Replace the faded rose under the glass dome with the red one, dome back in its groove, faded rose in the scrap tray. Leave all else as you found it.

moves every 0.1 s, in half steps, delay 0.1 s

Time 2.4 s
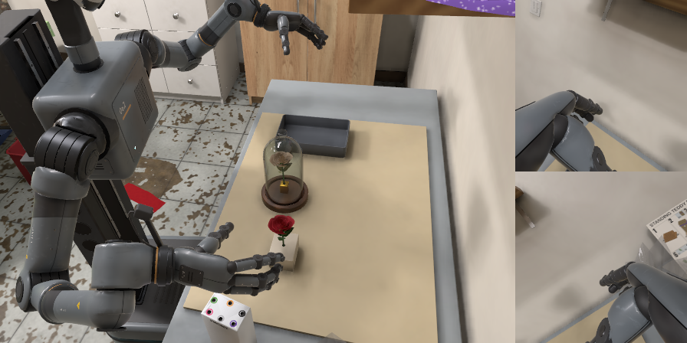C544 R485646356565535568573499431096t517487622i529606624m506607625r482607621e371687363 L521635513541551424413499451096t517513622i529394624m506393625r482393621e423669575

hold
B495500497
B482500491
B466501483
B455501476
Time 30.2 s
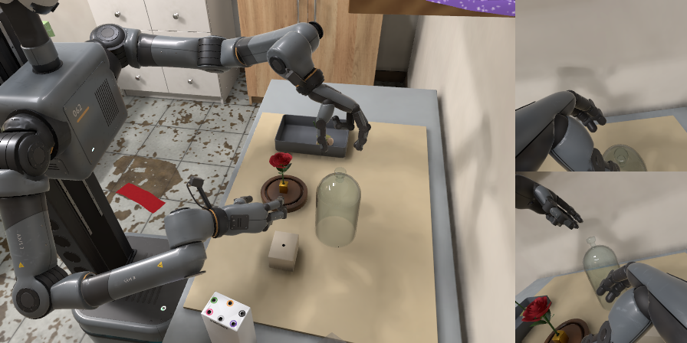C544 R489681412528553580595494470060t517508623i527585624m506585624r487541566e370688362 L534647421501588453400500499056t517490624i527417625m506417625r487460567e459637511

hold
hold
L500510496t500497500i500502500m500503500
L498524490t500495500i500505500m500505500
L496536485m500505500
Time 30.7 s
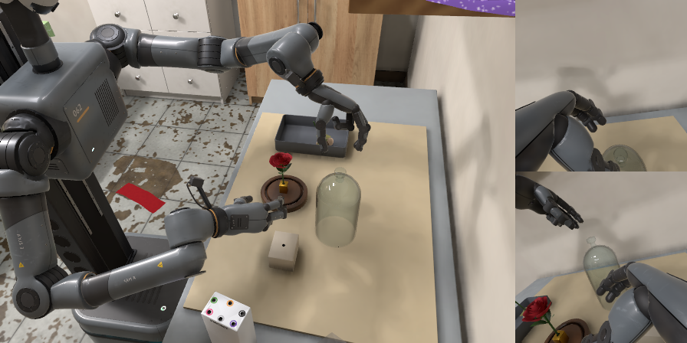C544 R489681412528553580595494471060t517508623i527585624m506585624r487541566e370688362 L534649420501588453400500499054t517489624i527418625m506419625r487460567e459638511

L497538483t500496500i500505500m500506500
L497536483t500496500i500505500m500506500
L498532486t500496500i500505500m500506500
L499528488t500496500i499506500m500506500
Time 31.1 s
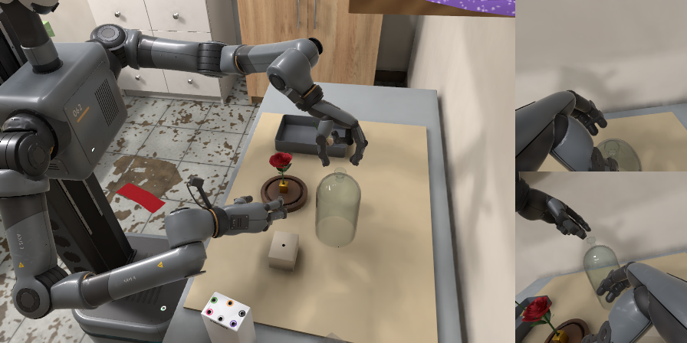C544 R489681412528553580595494470060t517508623i527585624m506585624r487541566e370688362 L533656417501588453400500499043t517484624i526424625m506425625r487460567e458640509

L501522489t500496500i499506500m500506500
L499512493t500496500i499506500m500506500
Lt500495500i499506500m500506500
Lt500495500i499506500m500506500
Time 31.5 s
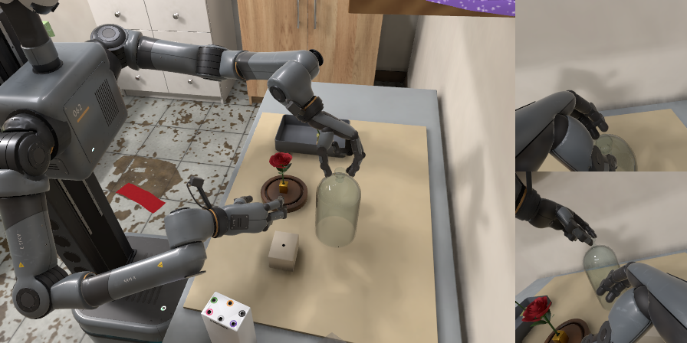C544 R489681412528553580595494470060t517508623i527585624m506585624r487541566e370688362 L533661415501588453400500499032t517480624i526431625m506432625r487460567e458642508

Lt500495500i499506500m500506500
Lt500495500i499506500m500501500
Lt500495500i499506500m500500499
Lt500496499i500503499m500504498
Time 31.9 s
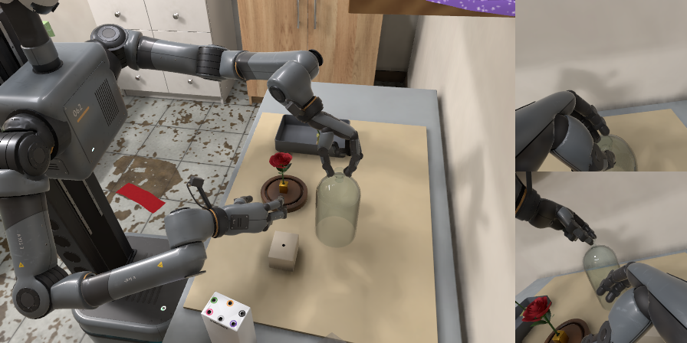C544 R489681412528553580595494470060t517508623i527585624m506585624r487541566e370688362 L533661415501588453400500499020t517474624i525438625m506437625r487460567e458642508

Lt501487496i499508497m500510496r500500498
Lt502481494i499510496m500512496r500500497
Lm500510496
L500498500i499510497r500500497
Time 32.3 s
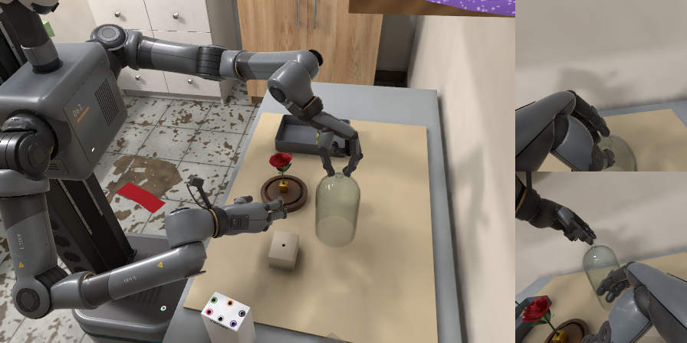C544 R489681412528553580595494471060t517508623i527585624m506585624r487541566e370688362 L533661415501588453400500499017t517473623i525439625m506439624r487460565e458642508

L500486500r500500497
L500470500
L499448502t502480494i499510496m500510496r500500497
L496432504t502477493i499512496m500511496e504474493
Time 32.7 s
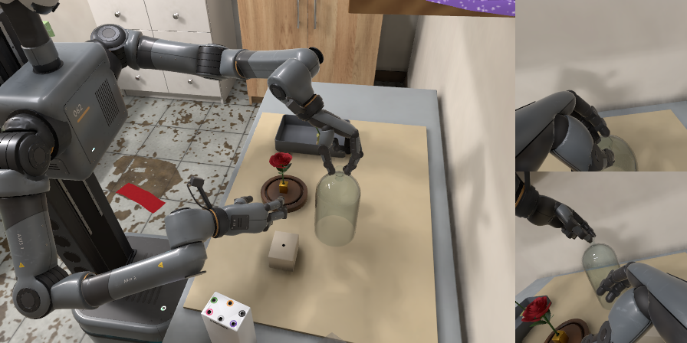C544 R489681412528553580595494470060t517508623i527585624m506585624r487541566e370688362 L533658415501588453400500499017t517473623i525440625m506439624r487460561e458640508

L488414510t503475492i499513495m500512495r500499497
L481406520t503474491m500513494
L471400530r500499498
L462404539t504474491r500499498
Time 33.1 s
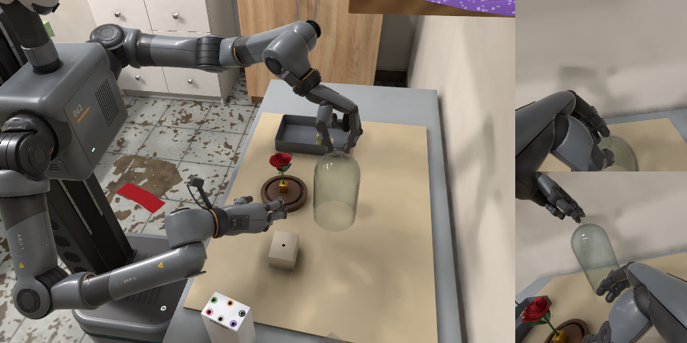C544 R489681412528553580595494470060t517508623i527585624m506585624r487541566e370688362 L531642417501588453400500498017t516473623i525440625m506440625r487459558e459633508

L459406542e504472529
L458410544
L453430550
L447450556
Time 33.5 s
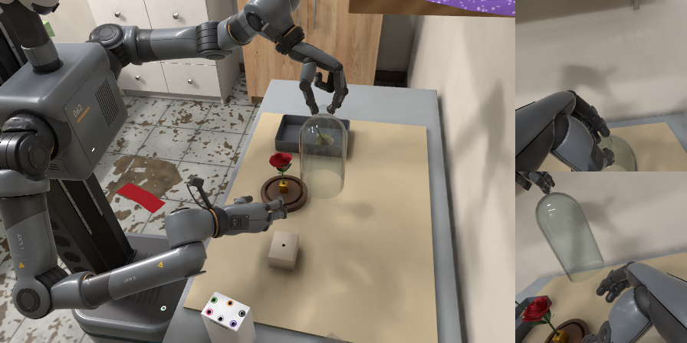C544 R489681412528553580595494471060t517508623i527585624m506585624r487541566e370688362 L522620427502588453400501498016t517473623i525440625m506440625r486458556e460626517

L442474563
Re499500502 L438490565e493522559
L441502564
L447504556
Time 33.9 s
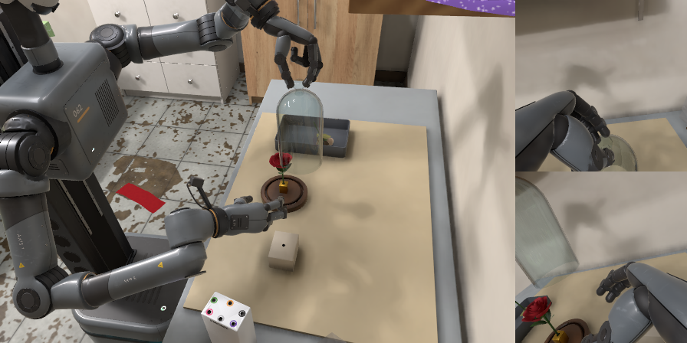C544 R489681412528553580595494471060t517508623i527585624m506585624r487541566e370688362 L509616440502588453400501498016t517473623i525440625m506440625r486458556e458630530

L459502542
L472500529
L486500515
hold
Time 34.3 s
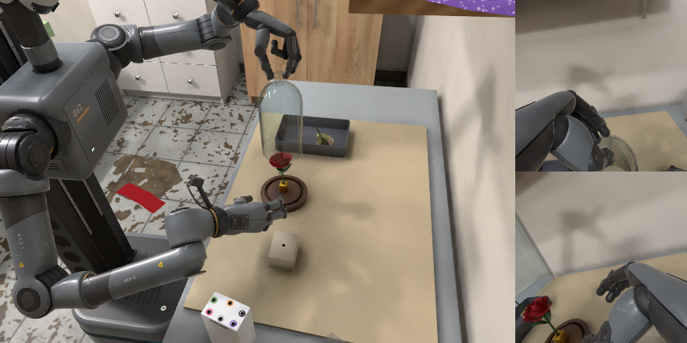C544 R489681412528553580595494471060t517508623i527585624m506585624r487541566e370688362 L502616448502588453400501498016t517473623i525440625m506440625r486458556e457631536

hold
hold
hold
hold
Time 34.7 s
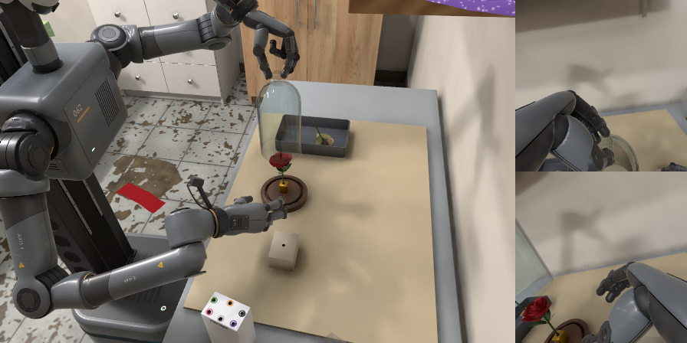C544 R489681412528553580595494470060t517508623i527585624m506585624r487541566e370688362 L501616448501588453400501499016t517472623i525440625m506440625r486458556e457631536

hold
L497496501
hold
hold
hold
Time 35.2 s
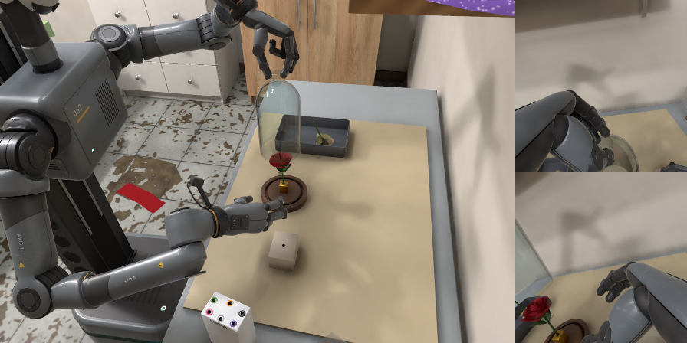C544 R489681412528553580595494470060t517508623i527585624m506585624r487541566e370688362 L501616448501588453400501499016t517473623i525440625m506440625r486458556e457631536

Lt504474491m500512495r500502502
hold
Lr500502501
Lr500503501
hold
Lr500502501
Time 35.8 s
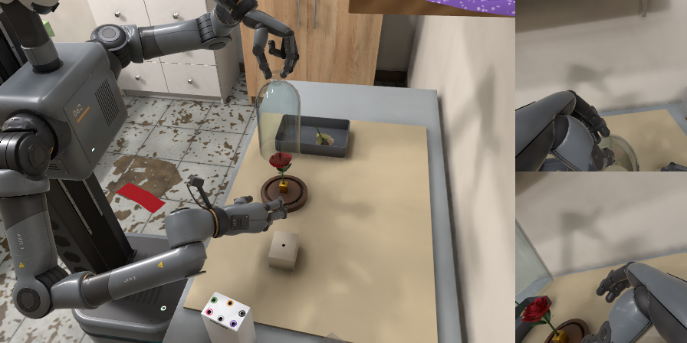C544 R489681412528553580595494470060t517508623i527585624m506585624r487541566e370688362 L501616448501588453400501499016t517473624i525440625m506440625r487461558e457631536

hold
hold
hold
L500512500
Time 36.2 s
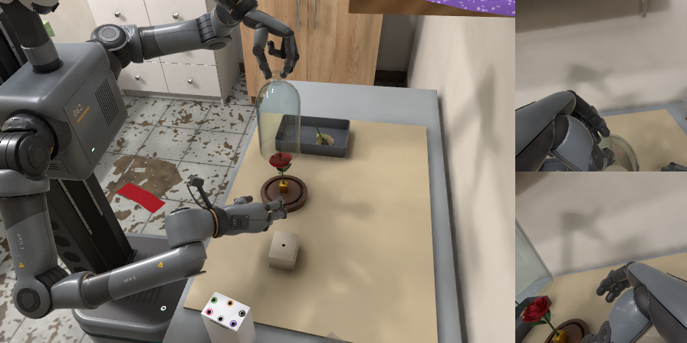C544 R489681412528553580595494470060t517508623i527585624m506585624r487541566e370688362 L501616448501588453400501499016t517473624i525440625m506440625r487462559e457631536

L500530500502500501500
L500546500e495528511
L502556501503500499500e493538510
L500564500
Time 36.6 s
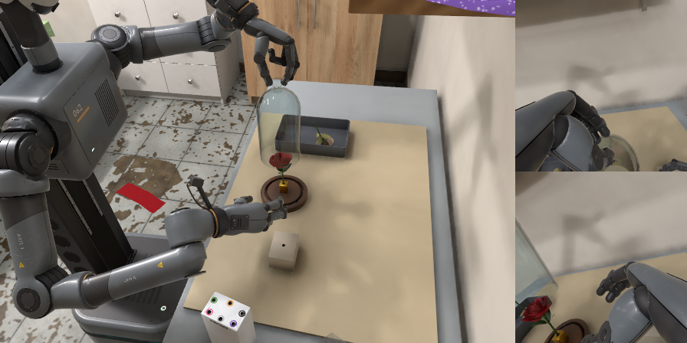C544 R489681412528553580595494470060t517508623i527585624m506585624r487541566e370688362 L501622448501589454400500499016t517473624i525440625m506440625r487462559e456635538

L500568500
L499572502
L499572502
L499566502
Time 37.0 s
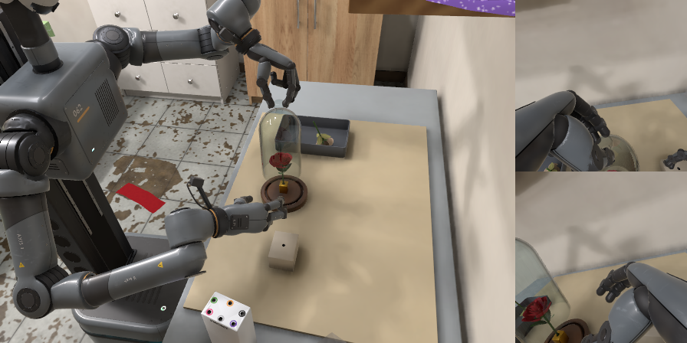C544 R489681412528553580595494471060t517508623i527585624m506585624r487541566e370688362 L502637448501589455400501499016t517472624i525440625m506440625r487462559e453643541

L499554502e487532509
L498542499
L498530499
L499524502
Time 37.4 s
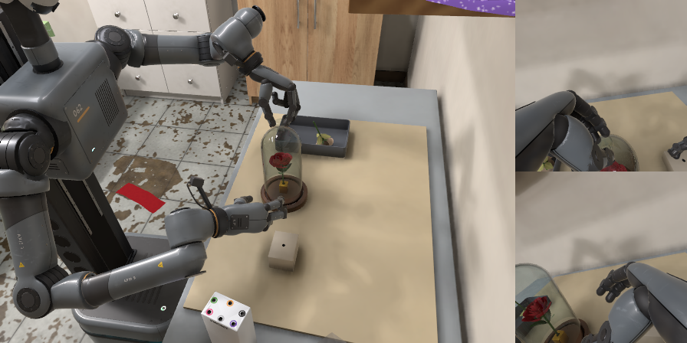C544 R489681412528553580595494471060t517508623i527585624m506585624r487541566e370688362 L502650448501589455400501499016t517472624i525440625m506440625r487462559e450650544

L499518502
L497512501
hold
hold
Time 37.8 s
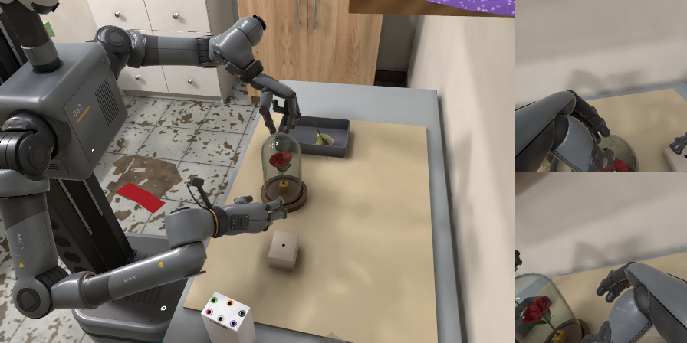C544 R489681412528553580595494470060t517508623i527585624m506585624r487541566e370688362 L502655448501589455400501499016t517473624i525440625m506440625r487462559e449652545

L500496500
hold
hold
L499498502
